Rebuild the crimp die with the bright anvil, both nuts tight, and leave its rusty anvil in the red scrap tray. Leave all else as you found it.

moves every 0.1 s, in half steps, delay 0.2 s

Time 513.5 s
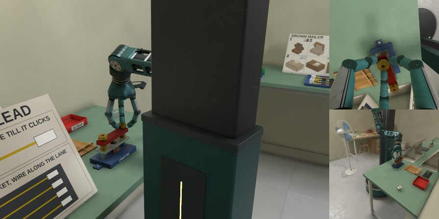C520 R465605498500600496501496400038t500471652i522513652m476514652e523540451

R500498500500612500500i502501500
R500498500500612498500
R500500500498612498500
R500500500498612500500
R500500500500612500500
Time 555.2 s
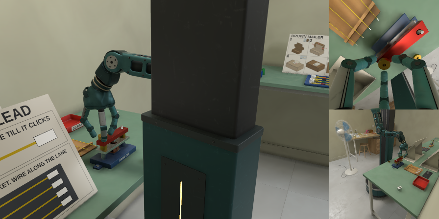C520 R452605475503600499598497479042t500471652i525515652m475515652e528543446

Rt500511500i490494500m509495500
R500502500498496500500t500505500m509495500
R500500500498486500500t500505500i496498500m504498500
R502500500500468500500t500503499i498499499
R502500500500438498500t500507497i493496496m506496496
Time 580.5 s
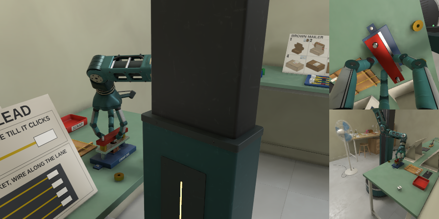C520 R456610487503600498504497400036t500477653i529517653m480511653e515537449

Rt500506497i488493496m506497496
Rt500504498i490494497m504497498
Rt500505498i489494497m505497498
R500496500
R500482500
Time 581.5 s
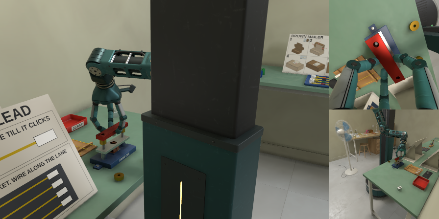C520 R456600487503600498504498400031t500480652i528516653m483510651e517538449

R554494533m507496497
R572516544t500506497
R585530550
R587536552
R585538552
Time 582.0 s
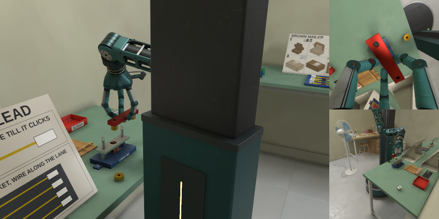C520 R469596495503600497503497400030t500482651i528516653m484509651e528542449

R581540548
R570550542
R556562533
R533570518
R514570507
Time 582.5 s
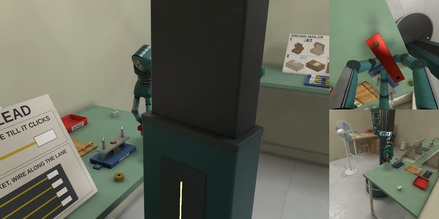C520 R490609508503600497503497400030t500482651i528516653m484509650e538544448

R502552502
R498532500
R498514498
hold
hold
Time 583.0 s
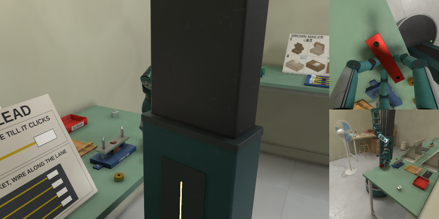C520 R493623510504600497504497400030t500482651i528516653m484509650e537544450

Rt500503499i490494496m504498498
Rt500501499i497498499m501499499
Rt500499500i501500500m499500500
Rt500498500m499501500
Rt500498500i501501500m498501500
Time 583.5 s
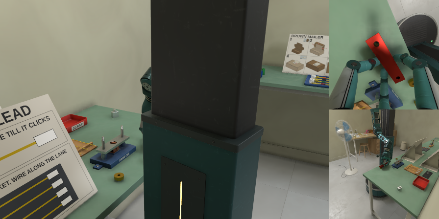C520 R493623510503600498504497400031t500481651i530517653m484509650e537544450

R502496500t500497500i502501500m497502500
R502482500t500491501i505503500m492505501
R500462500t500483501i508505499m484509501
R492432494t500480501i511506499m481511501
R479410489t500480501i513508499m482511501
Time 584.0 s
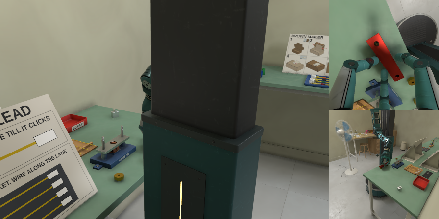C520 R493619510504600498503498400048t500471652i534520654m476514651e538544449

R461414476500500500500t500483501i514508500m485509501
R440434463500500502500t500489500i508505499
R419464452i503502500
R407490447500500502500i498499500
R403508443500500502500t500499500i497498500
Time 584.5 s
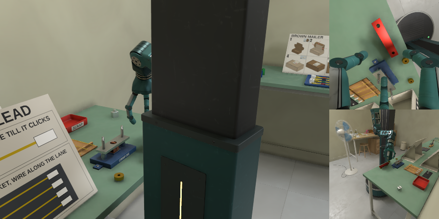C520 R481600502502600499503499400091t500448652i549528652m455526653e534544448

R405516443502500504500
R417526450
R436536461
R463540478
R483538489
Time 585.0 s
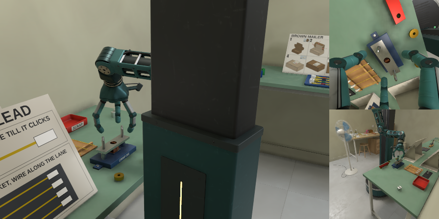C520 R458606489501600500503500400090t500447652i546527652m455526653e519539448

R496524496
R502508500500500502500
hold
hold
hold
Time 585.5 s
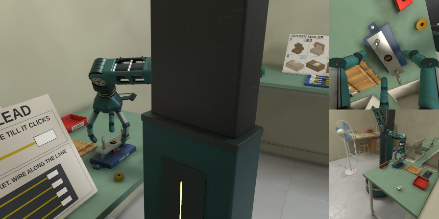C520 R456611487500600500503500400090t500447652i546527652m455526653e517538448

hold
R500510500t500506500i495497500m505497500
R500522500t500511500i490494500m510495500
R500526500t500512500i490494500m510494500
R500524500t500512500i490494500m511494500
R500514500t500512500i490494500m511494500
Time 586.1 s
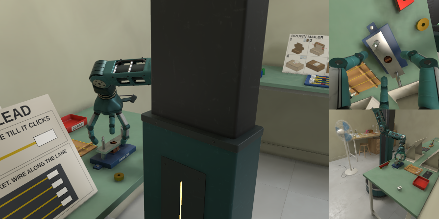C520 R456615487500600500503500400076t500454653i540523653m460523653e516537449

Rt500512500i489494500m511494500
Ri496498500m507496500
Rt500501499i496498498m502499498
Rt500503498i492495497m505497497
Rt500505497i488493496m508495496
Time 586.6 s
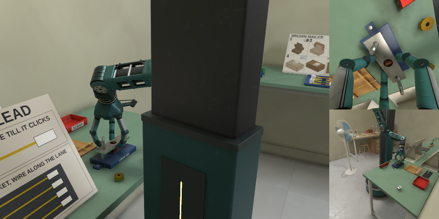C520 R456617487500600500503500400051t500468653i533519653m472516653e515537449

hold
hold
hold
R500496500
R500484500
R498466500
